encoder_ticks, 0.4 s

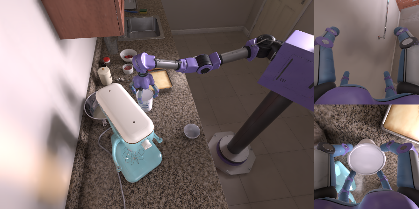R joints 66 36 40 69 -141 -94, 663 -671 1057, 0 0 -100, -50 86 0, 113, tips 0 -68 179, 67 0 178, 0 65 178, -66 -1 178. L joints 47 109 101 -129 121 -128, 412 651 1506, 60 30 -74, 13 -95 -29, 195, tips 0 110 179, 110 0 179, 0 -110 179, -110 0 179. Camera 1136 -97 1900, -44 -42 -79, -70 72 0
2798,2458,2499,2834,449,973,113,0,-68,179,67,0,178,0,65,178,-66,-1,178,2585,3287,3196,582,3425,595,195,0,110,179,110,0,179,0,-110,179,-110,0,179

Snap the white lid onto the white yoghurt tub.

2795,2458,2497,2829,457,967,120,0,-72,179,72,0,178,0,70,178,-71,0,178,2585,3287,3196,583,3424,595,195,0,110,179,110,0,179,0,-110,179,-110,0,179
